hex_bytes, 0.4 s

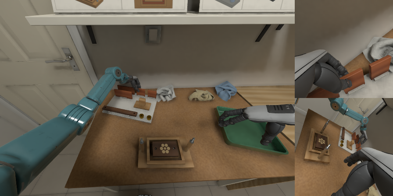R 316 308 162, 0 100 0, -81 0 58, 96, tips 15 -12 123, 21 106 124, 4 106 125. L -62 435 553, 41 91 -10, -25 0 -97, 4, tips 15 -37 124, 20 -56 126, 4 -56 125. Base. Head 11 43. Camera 500, 0 68 73, 100 0 0

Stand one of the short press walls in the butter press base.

8008008008008008000008008008008008008008008008008B98076777FA80080CFFF800800800800800800800800800800800800800800
